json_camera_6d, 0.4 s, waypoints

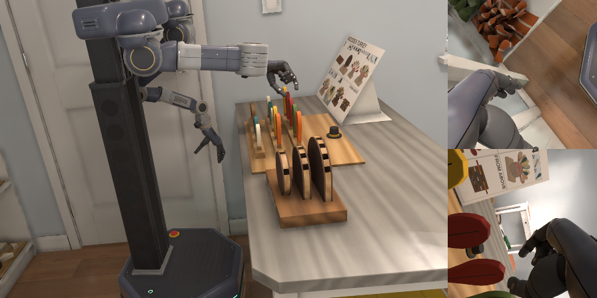R 228 -205 1365, 46 84 -28, 88 -46 8, 19, tips 15 23 124, 15 71 125, 6 44 74, -10 40 66, -22 40 59. L -74 33 1835, -32 85 43, -94 -35 -2, 96, tips 15 12 123, 21 -106 124, 4 -106 125, -13 -107 122, -28 -104 102. Base. Camera 1310, -11 -91 -40
{"right": {"position": [0.228, -0.205, 1.365], "rotation": [0.063, 0.281, 0.958, 0.883, -0.462, 0.078], "gripper": 0.019, "thumb": [0.015, 0.023, 0.124], "index": [0.015, 0.071, 0.125], "middle": [0.006, 0.044, 0.074], "ring": [-0.010, 0.040, 0.066], "little": [-0.022, 0.040, 0.059]}, "left": {"position": [-0.074, 0.033, 1.835], "rotation": [-0.134, 0.407, -0.904, -0.938, -0.346, -0.017], "gripper": 0.096, "thumb": [0.015, 0.012, 0.123], "index": [0.021, -0.106, 0.124], "middle": [0.004, -0.106, 0.125], "ring": [-0.013, -0.107, 0.122], "little": [-0.028, -0.104, 0.102]}, "base": [0.000, 0.000, 0.000]}

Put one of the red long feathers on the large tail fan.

{"right": {"position": [0.231, -0.189, 1.371], "rotation": [0.052, 0.279, 0.959, 0.881, -0.465, 0.088], "gripper": 0.012, "thumb": [0.015, 0.028, 0.124], "index": [0.015, 0.066, 0.125], "middle": [0.006, 0.044, 0.074], "ring": [-0.010, 0.040, 0.066], "little": [-0.021, 0.040, 0.060]}, "left": {"position": [-0.074, 0.033, 1.835], "rotation": [-0.133, 0.409, -0.903, -0.938, -0.345, -0.018], "gripper": 0.096, "thumb": [0.015, 0.012, 0.123], "index": [0.021, -0.106, 0.124], "middle": [0.004, -0.106, 0.125], "ring": [-0.013, -0.107, 0.122], "little": [-0.028, -0.104, 0.102]}, "base": [0.000, 0.000, 0.000]}
